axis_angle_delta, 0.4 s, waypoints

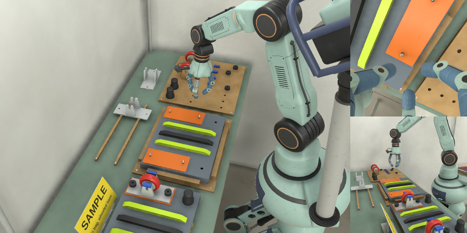R 294 -275 155, 3 7 -100, -24 -97 -7, 36, tips 0 -26 146, 23 13 147, -23 13 147. Base. Camera 315 869 1074, 4 -73 -68, -100 -7 1

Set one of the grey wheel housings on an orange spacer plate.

position: 0.0 0.0 0.0; gripper: 3.6; thumb: 0.0 0.0 0.1; index: 0.0 0.0 0.0; middle: 0.0 0.0 0.0
base: -1.8 -6.9 0.0
